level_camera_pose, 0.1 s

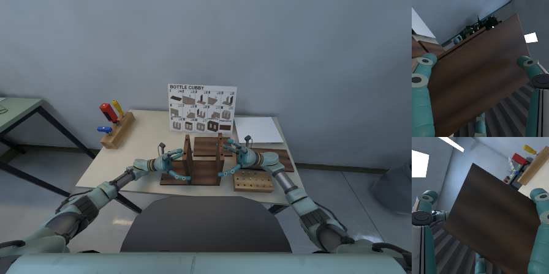R 72 495 338, -96 -28 0, -28 96 0, 142, tips 0 -84 146, 80 46 140, -78 44 142. L -90 543 331, 96 -27 0, -27 -96 0, 142, tips 0 75 147, 74 -43 145, -69 -39 147. Base. Head 0 49. Camera 685, 0 75 66, 100 0 0
R518624334404472500472596500142t500500500i500500500m500500500 L478636333596473500473404500142t500500500i500500500m500500500 B500500500 E500500

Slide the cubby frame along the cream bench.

R518625334404472501472596500102t500524505i462479511m539479510 L478636333596473500473404500078t500474504i460523507m543524502
